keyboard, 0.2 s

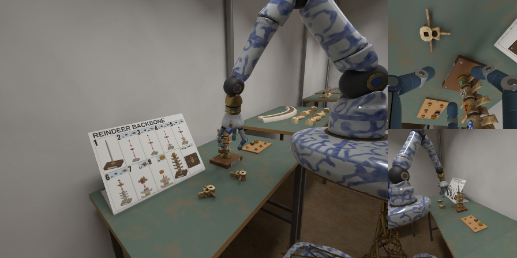R 144 266 708, 0 97 24, -63 -19 76, 67, tips 0 -38 146, 34 20 146, -41 24 146. Base. Camera 1168, -2 26 97, 100 8 0

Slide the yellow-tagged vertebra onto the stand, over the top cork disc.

> d12 f28 s25 k7 q14 l1 x4 middle 2 -1 0
